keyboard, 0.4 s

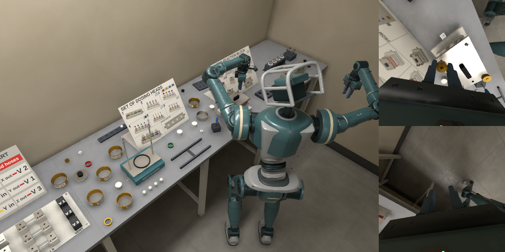R 1004 1073 1362, 0 100 0, 14 0 -99, 33. L 343 1097 1476, 1 100 1, -13 1 -99, 25. Base. Camera 2094, 0 71 71, 100 0 0

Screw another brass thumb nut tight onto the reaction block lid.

L> a5 f9 w1 x8
